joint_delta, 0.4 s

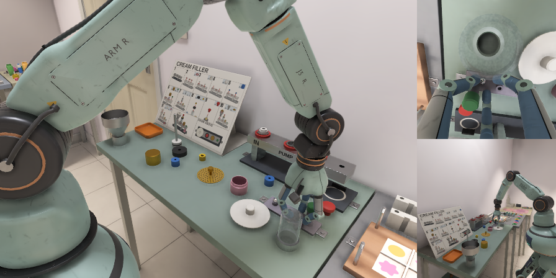R joints 48 42 101 10 33 -106, 323 -388 40, 1 -1 -100, 65 76 0, 27, tips 0 -21 147, 19 10 146, -18 11 146. Torso joints 285. Base. Camera -219 -379 519, 81 35 -48, 40 -92 0

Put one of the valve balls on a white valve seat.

R501515488501498498500t500501500i500500500m500500500 B500500500
